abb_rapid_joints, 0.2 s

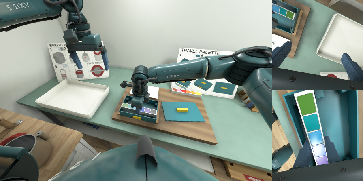R joints 98 13 -105 100 -85 75 6, 399 14 80, 1 1 -100, 98 -18 1, 29. L joints 122 45 -103 96 -66 98 -130, 454 220 287, 0 0 -100, 0 100 0, 110. Torso joints 407. Base. Camera 112 6 480, 73 6 -68, 8 -100 0
T_ROB_R: MoveAbsJ [98.1,12.5,-105.0,99.8,-84.8,74.9,6.0], vmax, fine, tool0;
T_ROB_R: g_MoveTo 29.3;
T_ROB_L: MoveAbsJ [122.5,44.8,-102.8,95.5,-66.4,98.3,-130.1], vmax, fine, tool0;
T_ROB_L: g_MoveTo 110.0;
Set_torso [407.2];
Set_base [0.0,0.0,0.0];

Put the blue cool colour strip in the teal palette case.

T_ROB_R: MoveAbsJ [96.5,11.6,-106.3,98.8,-86.1,74.2,6.2], vmax, fine, tool0;
T_ROB_R: g_MoveTo 18.6;
Set_base [-0.2,-0.2,0.0];
